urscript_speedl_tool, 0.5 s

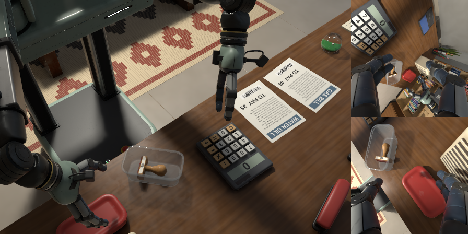R -181 747 352, 48 87 16, 6 15 -99, 115, tips 0 -67 146, 12 65 147, -12 65 147. L 112 626 507, -8 77 -63, -2 -63 -78, 70, tips 0 44 146, 12 -43 146, -12 -43 147. Camera 859, -1 79 61, 100 1 0

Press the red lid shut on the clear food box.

speedl(in_tool([-0.047, 0.044, -0.023, 0.22, 0.07, -0.61]), a=5) # right
rq_move(21) # right
set_thumb([0.000, 0.000, 0.000]) # right
set_index([0.000, 0.000, 0.000]) # right
set_middle([0.000, 0.000, 0.000]) # right
speedl(in_tool([0.000, 0.000, 0.000, 0.00, 0.00, 0.00]), a=5) # left
rq_move(114) # left
set_thumb([0.000, 0.000, 0.000]) # left
set_index([0.000, 0.000, 0.000]) # left
set_middle([0.000, 0.000, 0.000]) # left
